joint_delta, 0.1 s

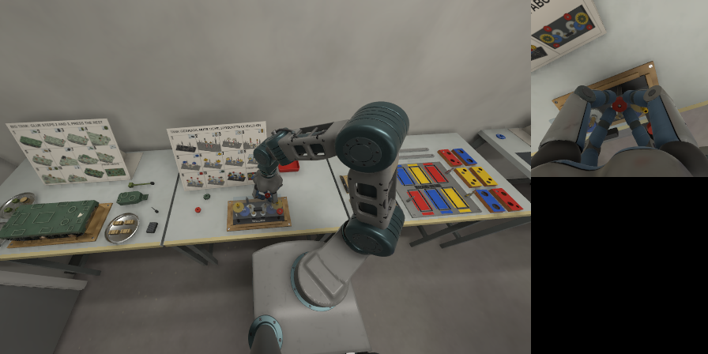R joints 55 -103 20 116 0 44 -156, 386 124 96, 0 0 -100, -91 -41 0, 24, tips 0 -21 158, 21 0 157, 0 22 157, -22 0 157. Torso joints 573. Base. Camera 13 159 755, 58 -4 -82, -7 -100 0

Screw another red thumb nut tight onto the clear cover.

R515488509485499506663498t500498500i495500500m500496500r497500500 B500500500
